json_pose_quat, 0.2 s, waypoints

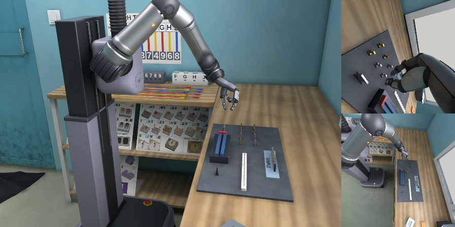R 478 2 109, 1 -42 -91, 100 3 0, 3, tips 17 28 105, 18 50 106, 6 37 63, -8 34 56. Base. Camera 565 -1156 537, -25 90 -37, 97 26 -3
{"arm": {"position": [0.478, 0.002, 0.109], "rotation": [0.154, 0.680, 0.701, -0.150], "gripper": 0.003, "thumb": [0.017, 0.028, 0.105], "index": [0.018, 0.050, 0.106], "middle": [0.006, 0.037, 0.063], "ring": [-0.008, 0.034, 0.056]}, "base": [0.000, 0.000, 0.000]}

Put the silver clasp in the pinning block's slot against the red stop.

{"arm": {"position": [0.467, -0.002, 0.059], "rotation": [0.153, 0.683, 0.699, -0.149], "index": [0.017, 0.051, 0.106]}, "base": [-0.001, 0.000, 0.000]}
